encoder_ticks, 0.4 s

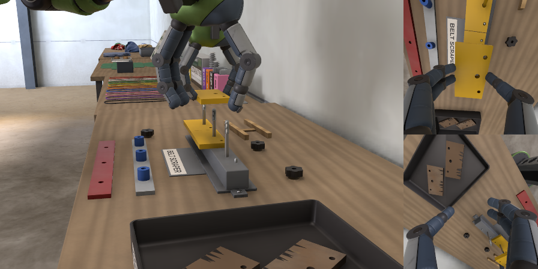R joints 22 -14 121 -9 -68 -166, 403 -372 191, 0 0 -100, -81 59 0, 60, tips 0 -39 146, 12 38 146, -12 38 147. L joints -42 7 92 -28 -71 -134, 467 -64 149, -2 0 -100, 100 3 -2, 52, tips 0 35 145, 12 -34 146, -12 -34 146. Torso joints 834. Base. Camera 307 -892 280, 16 95 -25, 98 -17 -1
2303,1890,3419,1942,1277,159,60,0,-39,146,12,38,146,-12,38,147,1570,2131,3090,1733,1240,528,52,0,35,145,12,-34,146,-12,-34,146,834,0,0,2048

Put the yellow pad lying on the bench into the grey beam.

2303,1890,3420,1942,1277,159,61,0,-39,146,12,38,146,-12,38,147,1488,2244,2917,1696,1262,623,37,0,11,138,12,-14,142,-12,-14,141,834,0,0,2048
